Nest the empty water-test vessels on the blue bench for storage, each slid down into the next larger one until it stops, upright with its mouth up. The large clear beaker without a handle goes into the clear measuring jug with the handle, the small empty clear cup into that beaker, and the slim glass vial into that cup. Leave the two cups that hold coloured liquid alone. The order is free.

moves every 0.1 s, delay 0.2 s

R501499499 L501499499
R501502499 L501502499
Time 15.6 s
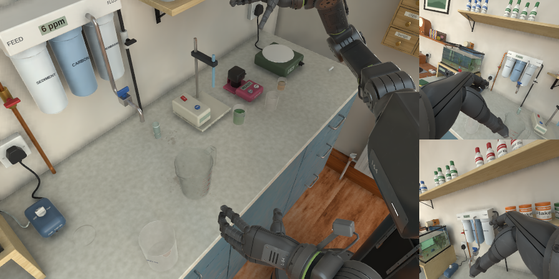C548 R523595441428547449431463563080t513490603i518589604m503590605r489590602l476588586e611641479 L517627320486545588598517507080t513510603i518411604m503411605r489410602l476412586e579667242

R502509499e500509500 L501509499e500510500
R502518499e500519500 L502519500e500519500
R502525500e500526500 L502526500e500526500
R501527500e500527500 L501527500e500527500
R501524500e499524500 L501524499e499525500
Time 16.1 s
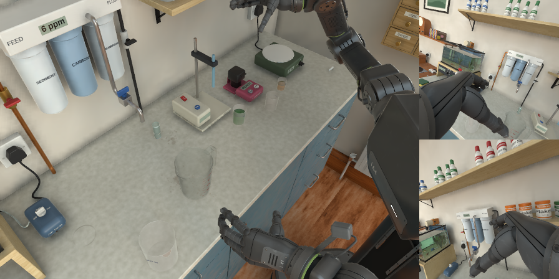C548 R523599441428547449431463563080t513490603i518589604m503590605r489590602l476588586e611646479 L518632320486546588598517507080t513510603i518411604m503411605r489410602l476412586e580672242

R501516499e499517500 L501516499e498519501
Le498510501
hold
hold
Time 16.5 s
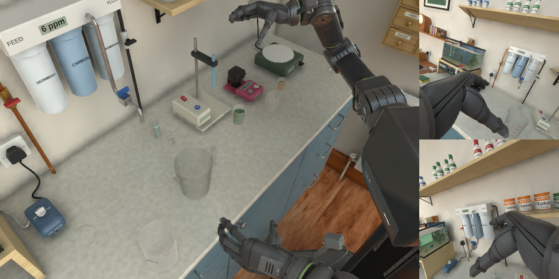C548 R523607441428547449431464563080t513490603i518589604m503590605r489590602l476588586e610653479 L517640320486545588598517507080t513510603i518411604m503411605r489410602l476412586e579679242

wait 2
Ri499500500m500490501r500495501l500499500
Ri497500500m500463490r500472498l501485506
Ri496500500m501450470r501448478l504459500
Ri496500500m502461461r502452460l506447479
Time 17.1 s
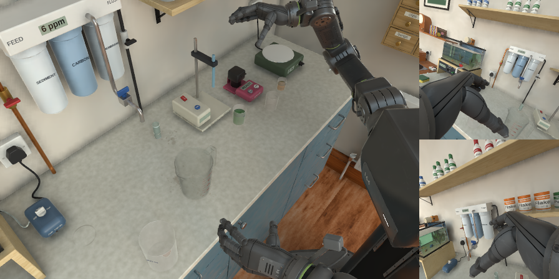C548 R523607441428547449431464563080t513490603i517589604m503585606r489587603l477587586e610653479 L517640320486545588598517507080t513510603i518411604m503411605r489410602l476412586e579679242

Rm502481469r501472457l504461462
Rl502483466
Rm500498494r501499492
Rm500500496r500500498l500500494
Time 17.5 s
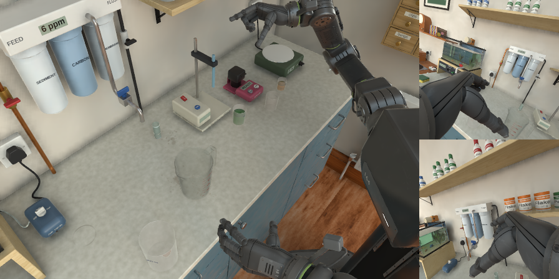C548 R523607441428547449431464563060t513490603i513588604m505538568r491534562l482532562e610653479 L517640320486545588598517507080t513510603i518411604m503411605r489410602l476412586e579679242

R502503501501499500500t500505501i500495501m500500497r500500498l500501496
R502511504502496499500t500510501i500489501r500500497
R500524508503492499500t500512501i500488501
R497539513505490499500t500513500i500491499
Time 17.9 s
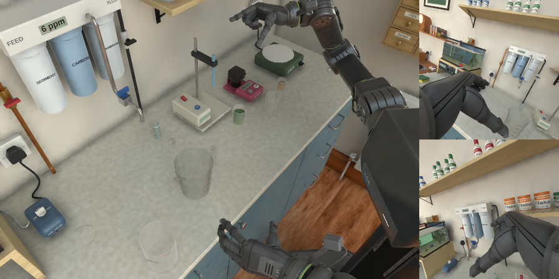C548 R523608441429548449431463562056t513492604i513584605m505537563r491534557l482533551e611655479 L517640320486545588598517507080t513510603i518411604m503411605r489410602l476412586e579679242

R493551515507490500500t500512500i500492499
R490557515509494501500t500512500i500490500e520538487
R487558512509498503500t500513500i500488500e519533486
R484557510510502504500t500511500i500488500e520529487
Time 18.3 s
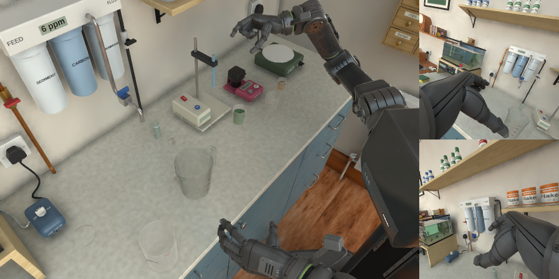C548 R522623446435552444424460551034t513507604i513571605m505537563r492534556l482533550e616668475 L517640320486546588598517507080t513510603i518411604m503411605r489410602l476412586e579679242

R481557508510505505500t500509500i500493500
R478556506510507504500t500507500i500495500
R475554505510508502500t500503500i500496500
R472552504510509499500i500496499
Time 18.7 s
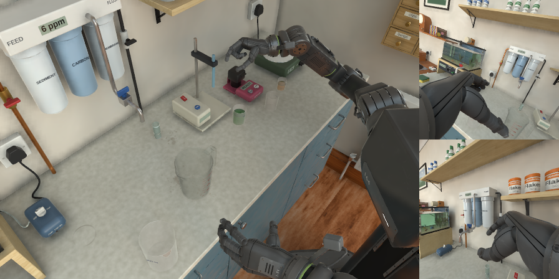C548 R515643450431555453428451548016t513519605i513559606m505536563r492534555l482533550e622678470 L517640320486546588598517507080t513510603i518411604m503411605r489410602l476412586e579679242

R468551504509511495500t500509497i501488497m500500498r500500499l501500499
R464548503508513492500t500502499i500497499m500500499r500501500l501500500
R461543502507514490500t501508498i501493498m500500499r500500499l501500499
R460538502506515488500t500496502i499506502m500500501r500500501l500500501
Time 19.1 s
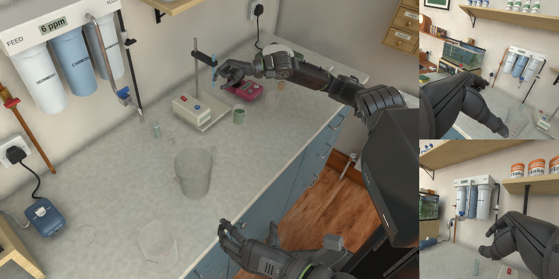C548 R504663452428561467432447550006t513525604i513551604m505536562r492534555l482533550e617683468 L517640320486546588598517507080t513510603i518411604m503411605r489410602l476412586e579679242

R459532502505517487500t500496501
R460526502504519488500
R461519502503520489500
R462513501503520491500
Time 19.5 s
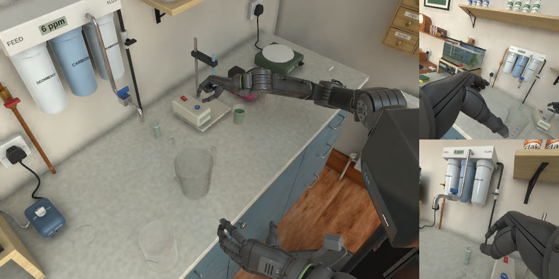C548 R489678454434573485434453559009t513524604i513555605m505536562r492534556l482533550e600685465 L517640320486546588598517507080t513510603i518411604m503411605r489410602l476412586e579679242

R464508501502521492500
R466504500502522494500
R470500500502520495500
R477497499502516497500
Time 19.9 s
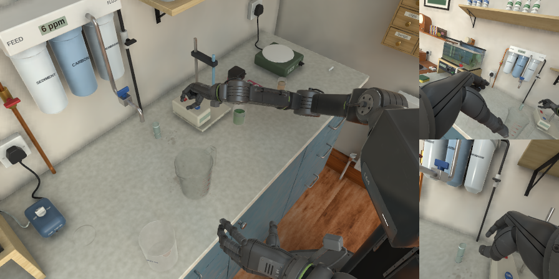C548 R476684455441581503445457572011t513522604i513556606m505537562r492534556l482533550e580689454 L517640320486546588598517507080t513510603i518411604m503411605r489410602l476412586e579679242

R485496500502512498500
hold
hold
hold
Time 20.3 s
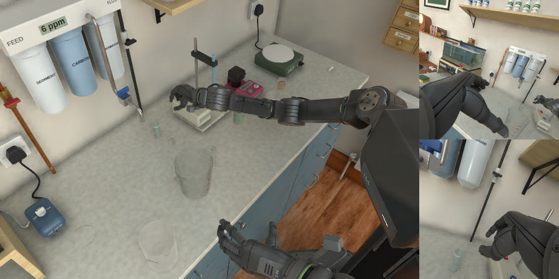C548 R468684455446583515457458580011t513522604i513556606m505537562r492534556l482533550e569688447 L517640320486545588598516507080t513510603i518411604m503411605r489410602l476412586e579679242

hold
hold
hold
R502498500
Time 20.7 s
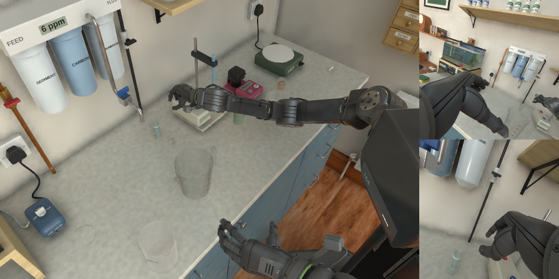C548 R468684455446583516458457580011t513522604i513556606m505537562r492534556l482533550e569688447 L517640320486545588598517507080t513510603i518411604m503411605r489410602l476412586e579679242

hold
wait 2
R498502504498498499500t500501501i500497500
R495504509496495498500t500502500i500496499r500500499
R489509517493492496500t501512497i502487496m500500499r500500498l500500498
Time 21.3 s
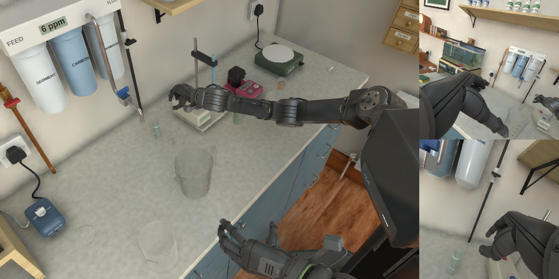C548 R468683456446583516458458580011t513522604i513556606m505537562r492534556l482533550e569688447 L517640320486545588598517507080t513510603i518411604m503411605r489410602l476412586e579679242

R485515523491490495500t500502500i500498500m499500500r500500499l500500499e497487509
R480522526489490493500t500508498i501493498m500500499r500500499
R477527525487492492500t499496502i499506502m500500501r500500501l500500501
R475531520486497491500t499498501
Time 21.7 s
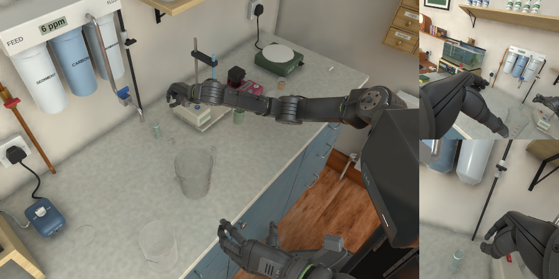C548 R463688461450586503449467579001t513529603i514548604m505536562r492534555l482533549e568684449 L517640320486545588598517507080t513510603i518411604m503411605r489410602l476412586e579679242

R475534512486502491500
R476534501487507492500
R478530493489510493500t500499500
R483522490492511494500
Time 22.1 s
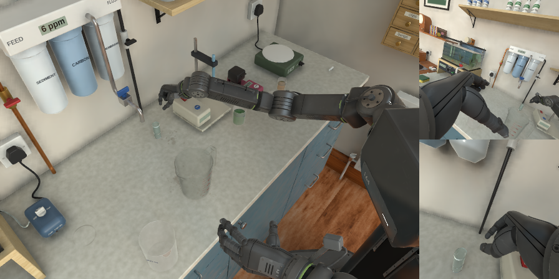C548 R454699467459590487444487582005t512527605i513552605m505537563r492534555l482533550e558678444 L517640320486546588598517507080t513510603i518411604m503411605r489410602l476412586e579679242

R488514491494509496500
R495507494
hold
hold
